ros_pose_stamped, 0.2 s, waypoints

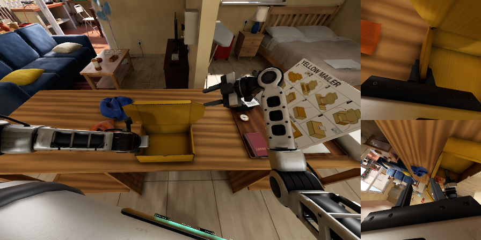R 512 7 1033, 15 80 -58, -78 -26 -56, 44. L 362 272 825, 49 13 -86, 26 -97 0, 9. Base. Head 14 50. Camera 114 18 1347, 63 16 -76, 24 -97 0
right_pose: {position: {x: 0.5123, y: 0.0066, z: 1.0331}, orientation: {x: -0.783, y: 0.422, z: 0.141, w: 0.436}}
right_gripper: {position: 0.0445}
left_pose: {position: {x: 0.3620, y: 0.2720, z: 0.8251}, orientation: {x: -0.957, y: -0.126, z: -0.259, w: 0.035}}
left_gripper: {position: 0.0092}
base: {forward: 0.0000, left: 0.0000, turn_left: 0.000}
head: {pan: 0.242, tilt: 0.870}

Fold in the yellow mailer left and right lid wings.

right_pose: {position: {x: 0.5559, y: -0.0032, z: 0.9831}, orientation: {x: -0.766, y: 0.559, z: 0.229, w: 0.220}}
right_gripper: {position: 0.0495}
left_pose: {position: {x: 0.3609, y: 0.2734, z: 0.8179}, orientation: {x: -0.958, y: -0.124, z: -0.256, w: 0.034}}
left_gripper: {position: 0.0000}
base: {forward: -0.0008, left: 0.0000, turn_left: 0.000}
head: {pan: 0.240, tilt: 0.869}
